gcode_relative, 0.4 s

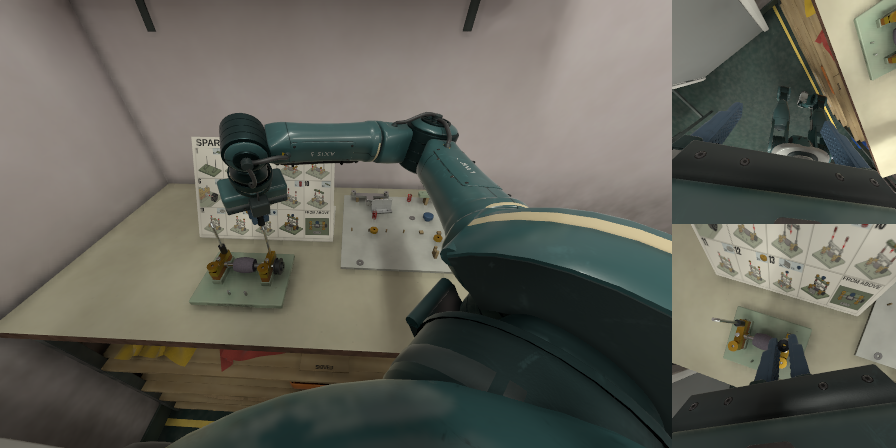R 494 -193 1024, 40 -10 -91, -26 -97 0, 14. L 305 177 1165, 0 0 -100, 0 -100 0, 110. Base. Head -42 40. Camera 92 -57 1329, 57 -51 -64, -67 -74 0

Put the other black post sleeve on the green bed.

T1 G91 G1 X0.2 Y0.1 Z-15.6 A0.0 B0.0 C0.0 S0.4
